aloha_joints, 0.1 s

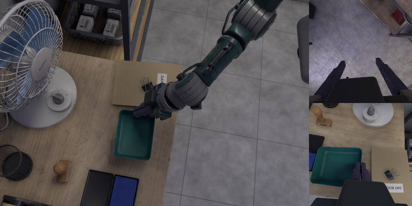R joints 18 -2 -15 70 -24 -72 59, 417 -210 96, 37 -35 -86, -65 -76 2, 2. L joints 47 67 -54 109 73 -90 37, 305 297 244, 0 0 -100, 0 -100 0, 80. Torso joints 776. Camera 582 27 897, -25 -27 -93, -82 57 6
[0.814, 1.163, -0.945, 1.901, 1.281, -1.579, 0.645, 1.00, 0.321, -0.033, -0.254, 1.218, -0.413, -1.265, 1.036, 0.02, 0.776]

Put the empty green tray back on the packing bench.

[0.814, 1.163, -0.945, 1.900, 1.282, -1.578, 0.645, 1.00, 0.318, -0.065, -0.236, 1.041, -0.444, -1.020, 1.213, 0.00, 0.776]
